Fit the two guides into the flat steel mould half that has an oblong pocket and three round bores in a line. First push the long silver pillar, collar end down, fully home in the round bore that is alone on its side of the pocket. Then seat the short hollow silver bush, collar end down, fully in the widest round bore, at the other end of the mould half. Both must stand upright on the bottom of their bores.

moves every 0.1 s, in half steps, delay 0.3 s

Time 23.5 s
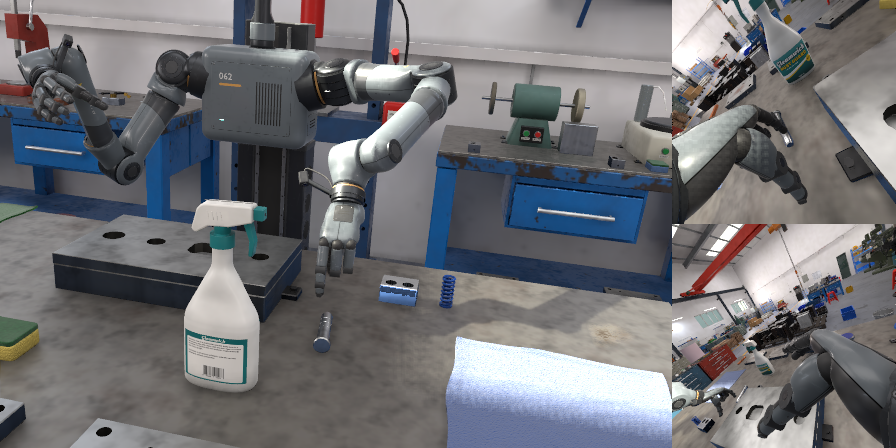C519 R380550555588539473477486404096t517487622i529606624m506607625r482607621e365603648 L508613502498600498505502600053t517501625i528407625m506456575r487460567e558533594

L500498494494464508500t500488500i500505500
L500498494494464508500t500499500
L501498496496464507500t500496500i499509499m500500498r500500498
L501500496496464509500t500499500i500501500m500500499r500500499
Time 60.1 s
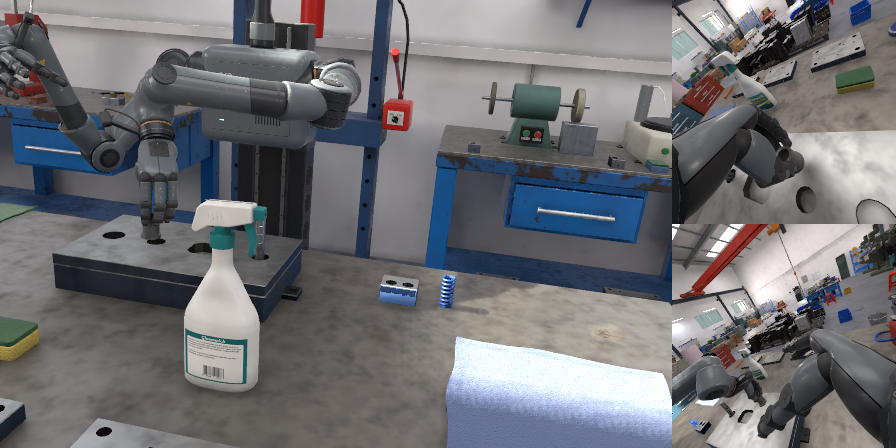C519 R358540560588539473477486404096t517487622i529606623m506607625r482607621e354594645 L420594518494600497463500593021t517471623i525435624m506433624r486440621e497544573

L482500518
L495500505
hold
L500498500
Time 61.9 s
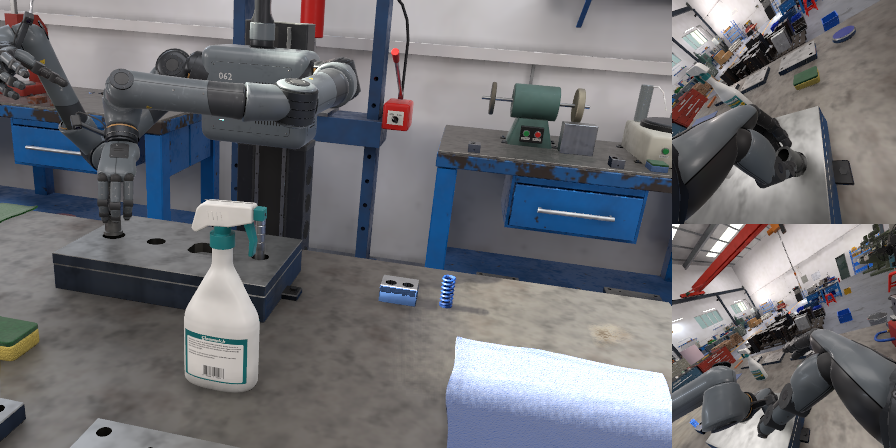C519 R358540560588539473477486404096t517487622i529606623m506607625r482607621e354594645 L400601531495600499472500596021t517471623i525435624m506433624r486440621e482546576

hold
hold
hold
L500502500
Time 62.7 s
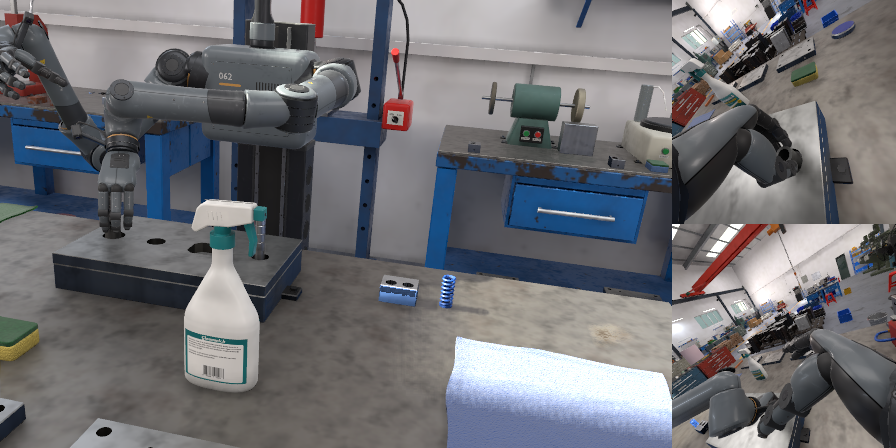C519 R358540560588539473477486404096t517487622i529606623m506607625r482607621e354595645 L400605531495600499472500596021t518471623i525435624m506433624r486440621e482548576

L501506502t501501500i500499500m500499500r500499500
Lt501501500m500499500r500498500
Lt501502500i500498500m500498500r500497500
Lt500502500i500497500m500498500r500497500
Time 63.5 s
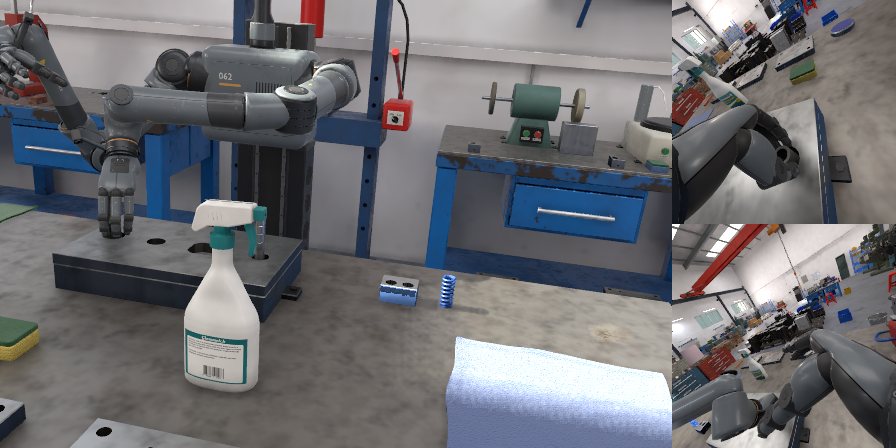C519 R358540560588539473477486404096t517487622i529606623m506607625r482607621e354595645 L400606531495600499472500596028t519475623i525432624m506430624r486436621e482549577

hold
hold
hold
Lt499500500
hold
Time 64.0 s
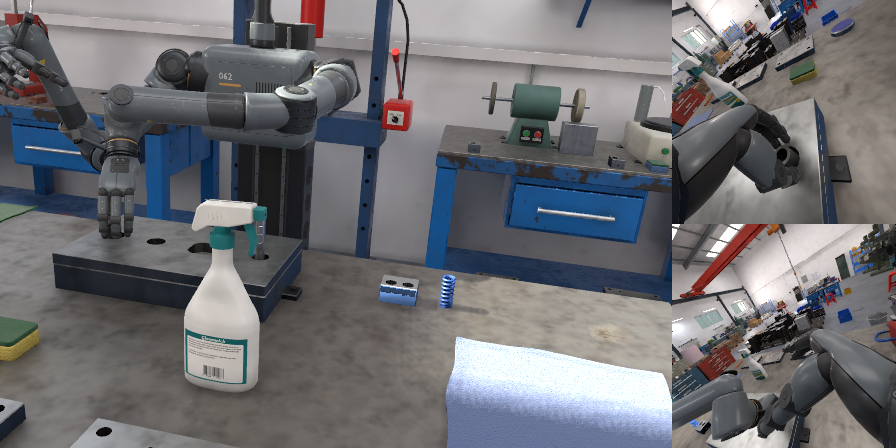C519 R358540560588539473477486404096t517487622i529606623m506607625r482607621e354595645 L400606531495600499472500596040t517481623i526426624m506425624r485425621e482549577

L500496500t500503500i500496500m500497500r500497500
L500482500t500509500i501491500m500491500r499491500
L500464500t500510500i501490500m500491500r499491500
L503444503
L510430505
L532422518r500499500
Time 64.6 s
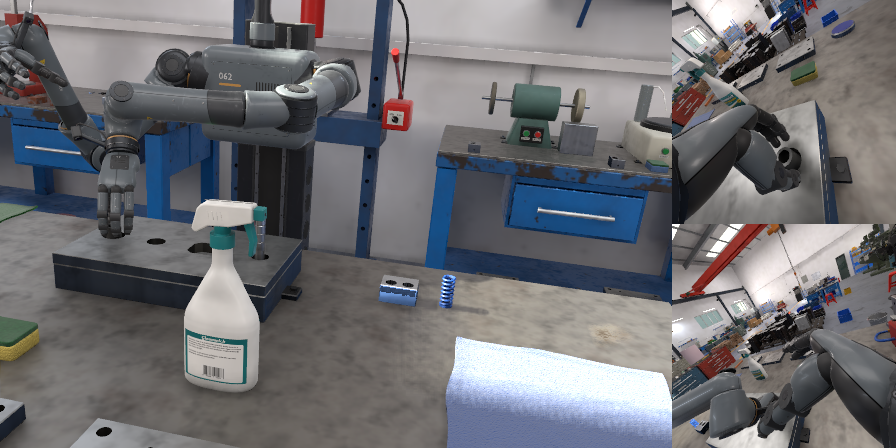C519 R358540560588539473477486404096t517487622i529606623m506607625r482607621e354595645 L400602531495600499472500596054t517488623i527418624m506417625r484418621e482547576

L554424528e560474483
L565434531e565484486
L563444532e559470489
L546460524e542462494
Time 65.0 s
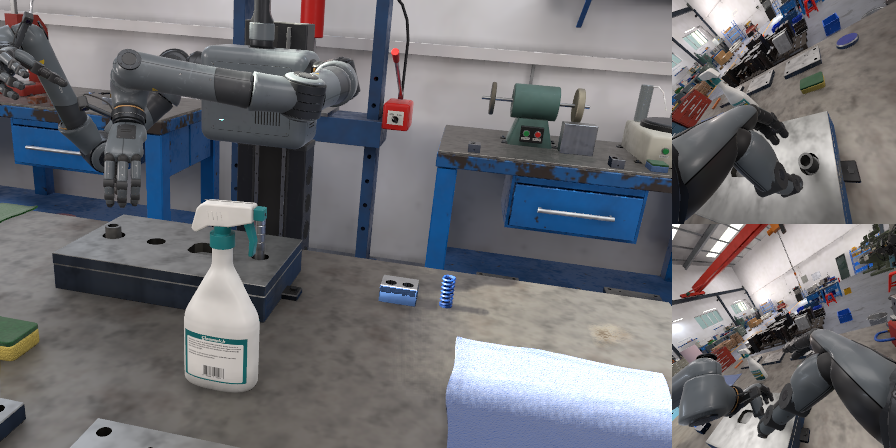C519 R358540560588539473477486404096t517487622i529606623m506607625r482607621e354594645 L406586535494600498472500596060t517492623i527415624m506415624r484415621e490540574

L530474516e529472498
L515490508
hold
hold
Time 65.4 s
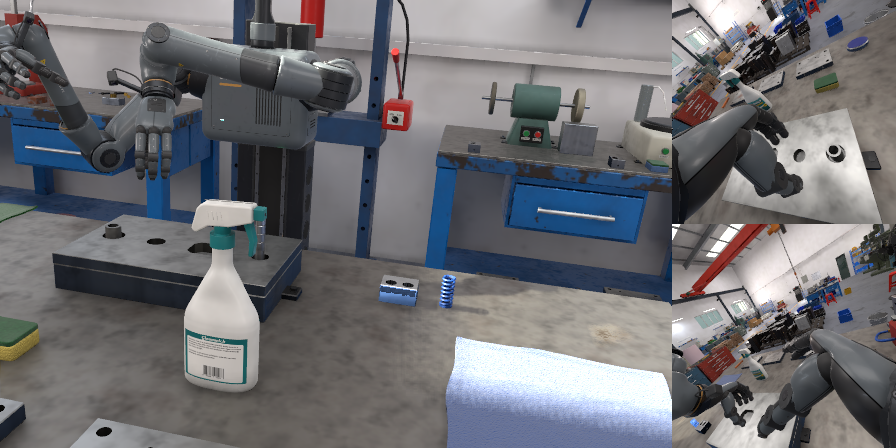C519 R358540560588539473477486404096t517487622i529606623m506607625r482607621e354594645 L417577540494600498472500596060t517492623i527415624m506415624r484415621e501534572

L500500500
hold
hold
hold
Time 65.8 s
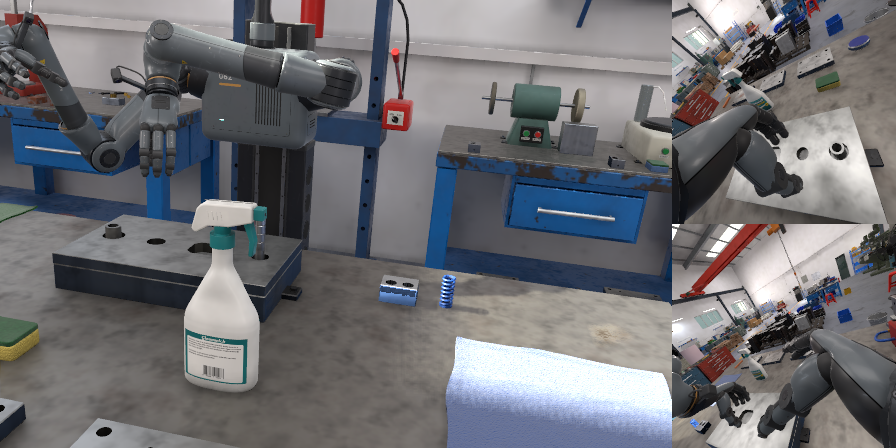C519 R358540560588539473477486404096t517487622i529606623m506607625r482607621e354595645 L417577540494600499472500596060t517492623i527415624m506415624r484415621e501534572

hold
hold
hold
hold
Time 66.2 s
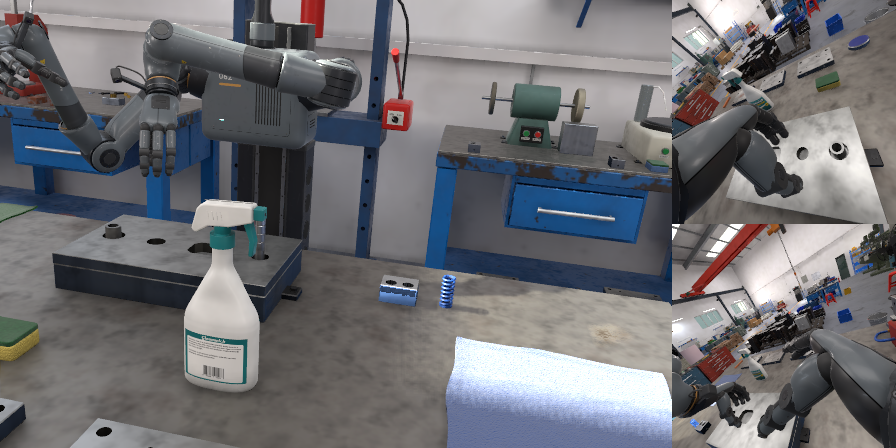C519 R358540560588539473477486404096t517487622i529606623m506607625r482607621e354595645 L417576540495600499472500596060t517492623i527415624m506415624r484415621e501534572

hold
hold
hold
hold
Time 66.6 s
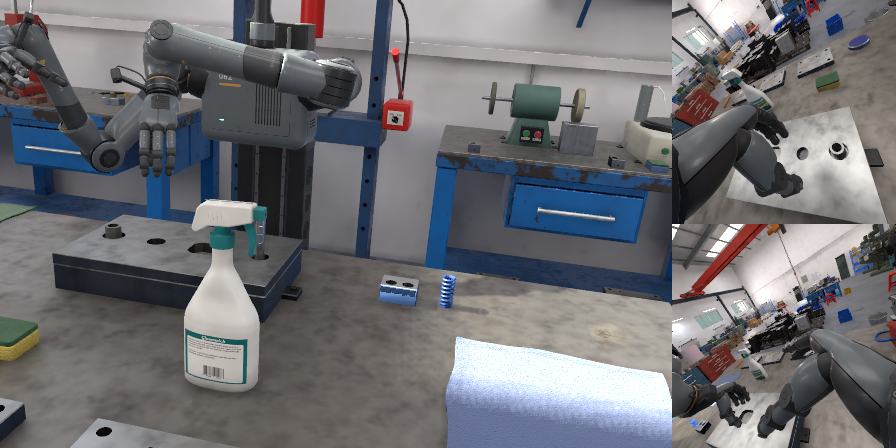C519 R358540560588539473477486404096t517487622i529606623m506607625r482607621e354595645 L417576540495600499472500596060t517492623i527415624m506415624r484415621e501534572

done
